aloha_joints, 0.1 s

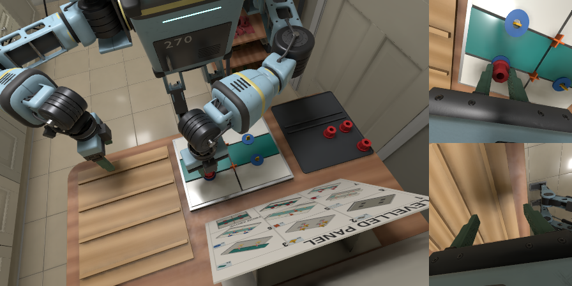R joints 116 74 -88 125 91 -91 -40, 400 -346 106, 1 1 -100, -100 0 -1, 81. L joints 112 -5 -90 64 87 -89 75, 524 -86 64, 0 -1 -100, -10 100 -1, 28. Torso joints 419. Base. Camera 811 -108 701, -50 9 -86, 30 95 -7
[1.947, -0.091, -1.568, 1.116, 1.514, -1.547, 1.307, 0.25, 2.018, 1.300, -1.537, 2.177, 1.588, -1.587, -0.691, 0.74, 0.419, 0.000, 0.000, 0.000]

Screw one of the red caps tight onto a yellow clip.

[1.941, -0.093, -1.560, 1.118, 1.499, -1.550, 0.814, 0.00, 2.018, 1.299, -1.537, 2.175, 1.588, -1.587, -0.693, 0.74, 0.419, 0.000, 0.000, 0.000]
